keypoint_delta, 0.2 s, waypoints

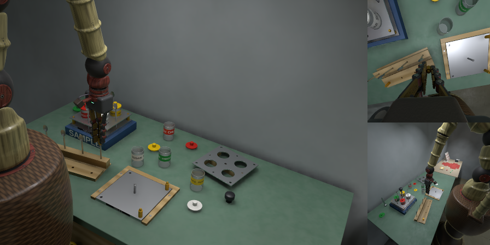R -243 743 1144, -1 100 1, 77 1 -64, 11. Base. Camera 896, 4 50 87, 100 -8 0

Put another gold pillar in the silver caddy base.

R547521495510500493494500507 B500500500
